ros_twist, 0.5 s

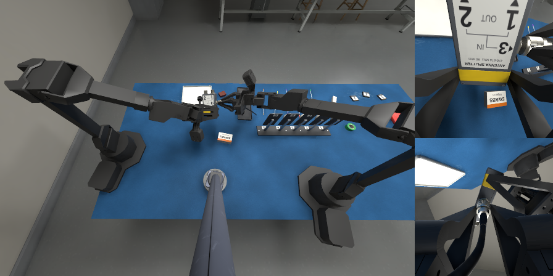R 304 35 183, 9 94 -34, -93 20 30, 19. L 276 77 134, 61 -32 -72, -7 -93 36, 60. Camera -99 12 647, 43 9 -90, 20 -98 0

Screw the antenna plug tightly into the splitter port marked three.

right_twist: {linear: {x: 0.005, y: -0.004, z: -0.004}, angular: {x: 0.17, y: 1.87, z: -0.70}}
right_gripper: {position: 0.015}
left_twist: {linear: {x: 0.001, y: -0.001, z: 0.002}, angular: {x: 0.00, y: -0.01, z: -0.01}}
left_gripper: {position: 0.055}
